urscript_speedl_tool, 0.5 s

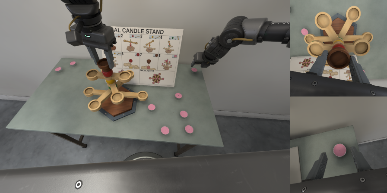R 324 459 553, 4 87 50, 100 0 -8, 55. L -147 264 330, 0 100 0, -94 0 34, 49. Base. Head -4 55. Camera 1269, 0 82 57, 100 0 0

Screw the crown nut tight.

speedl(in_tool([0.000, 0.000, 0.000, 0.00, 0.00, 0.00]), a=5) # right
rq_move(127) # right
speedl(in_tool([0.000, 0.000, 0.000, 0.00, 0.00, 1.42]), a=5) # left
rq_move(156) # left
set_base([0.000, 0.000, 0.000])
set_head([0.00, 0.00])
